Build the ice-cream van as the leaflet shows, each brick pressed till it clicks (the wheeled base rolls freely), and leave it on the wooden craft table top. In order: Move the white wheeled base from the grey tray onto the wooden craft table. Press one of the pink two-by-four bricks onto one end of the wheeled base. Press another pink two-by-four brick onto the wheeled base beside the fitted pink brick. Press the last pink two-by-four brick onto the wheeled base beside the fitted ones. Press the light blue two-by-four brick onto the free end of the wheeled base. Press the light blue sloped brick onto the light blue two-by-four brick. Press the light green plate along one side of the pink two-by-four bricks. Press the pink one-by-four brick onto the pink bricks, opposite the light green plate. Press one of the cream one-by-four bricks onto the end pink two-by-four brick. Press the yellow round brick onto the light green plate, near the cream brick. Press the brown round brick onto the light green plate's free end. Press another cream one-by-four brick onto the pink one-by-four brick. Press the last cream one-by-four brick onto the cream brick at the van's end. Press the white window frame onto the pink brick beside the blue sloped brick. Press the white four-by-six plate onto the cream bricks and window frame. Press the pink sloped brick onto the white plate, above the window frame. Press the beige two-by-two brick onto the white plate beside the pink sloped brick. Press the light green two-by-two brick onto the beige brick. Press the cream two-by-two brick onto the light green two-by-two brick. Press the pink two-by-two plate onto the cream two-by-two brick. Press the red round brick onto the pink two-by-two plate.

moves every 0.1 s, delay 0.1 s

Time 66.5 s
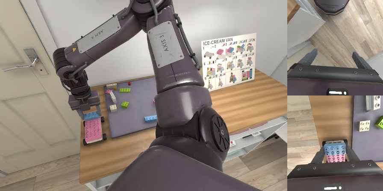C543 R439625347500600499596500529062e505518344 L387606262500600500453500412110e401521190 E437543

R501503497
R501503497
R501503497
R501503497
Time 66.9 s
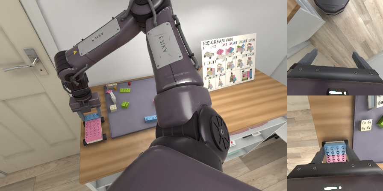C543 R439627346500600500596500529062e504519345 L387606262500600500453500412110e401521190 E437543

R502504497
R502508498
R502512498500500500500
R503514498
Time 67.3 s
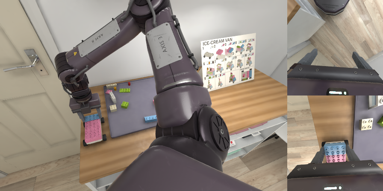C543 R439628346500600500596500530062e504519346 L387606262500600500453500412110e401521191 E437543

R502513499
R502511500
R501506500
R501502501
